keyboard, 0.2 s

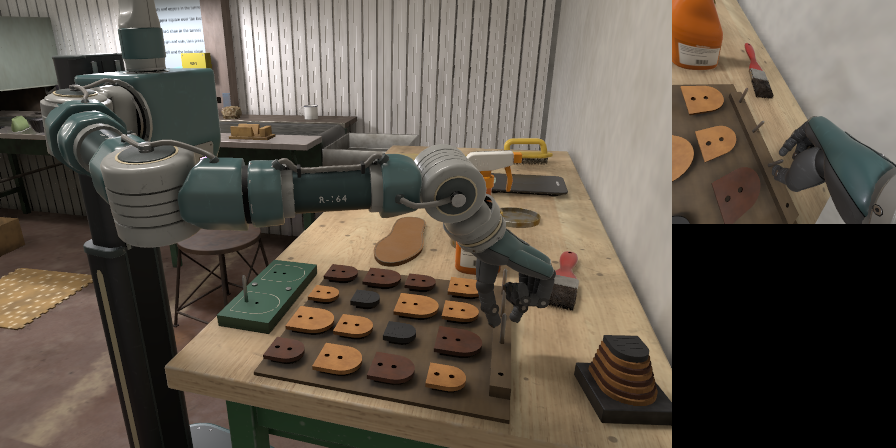R 213 349 575, 0 100 -1, 96 0 28, 6, tips 15 32 125, 15 63 126, 6 44 74, -10 40 66, -22 39 59. Camera 1314, -1 35 94, 100 3 0

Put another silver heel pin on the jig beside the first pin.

> f2 s1 x1
